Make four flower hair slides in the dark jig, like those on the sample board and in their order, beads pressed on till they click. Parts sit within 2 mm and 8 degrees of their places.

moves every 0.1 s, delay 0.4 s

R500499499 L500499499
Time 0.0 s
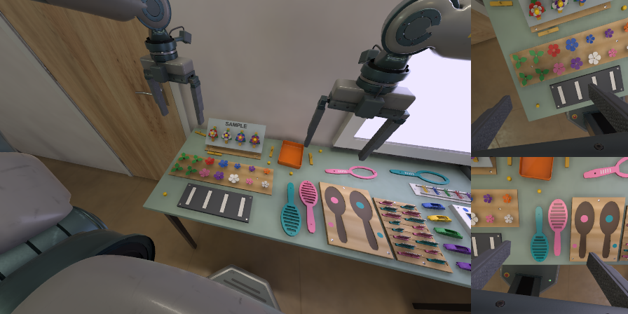C548 R570579322500600500593500463128e637513270 L459576358500600500593500463128e389490314

hold
L499498499
L497498500501499500500
L495496502501498499500
L492496503501497498500
L488495505501496498500e492502494
L485494506502495498500e490501491
L483493508502494497500e489501489
L481492508502493497500e486504488
L478492509502493496500e484506487
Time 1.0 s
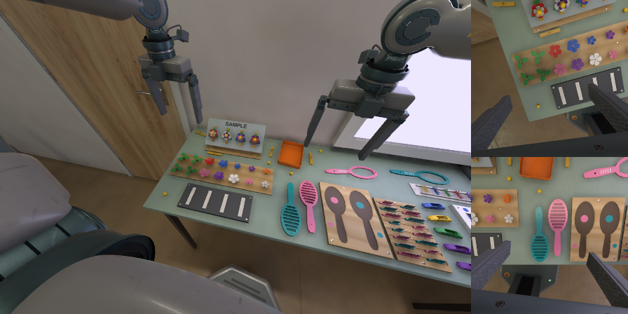C548 R570579322500600500593500463128e637513270 L458576359501600501594499465128e387490313

L475493510502492495500e481508486
L472493510502492495500e480509484
L470493510503491494500e479511483
R501500498 L468494510503491494500e478513482
L467495510503490493500e477515482
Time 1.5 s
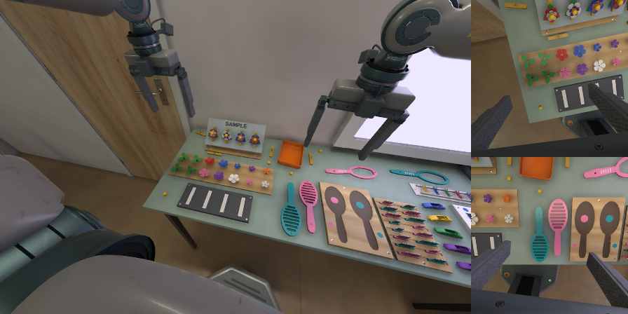C548 R570579322500600500593500463128e637513270 L450573363506600503596495474128e379493306

L466497510502490493500e477518483
L466500509502490492500e477521484
L465503509501490492500e477524484
L465505509501491492500e477526485
L465508509501491492500e478529486
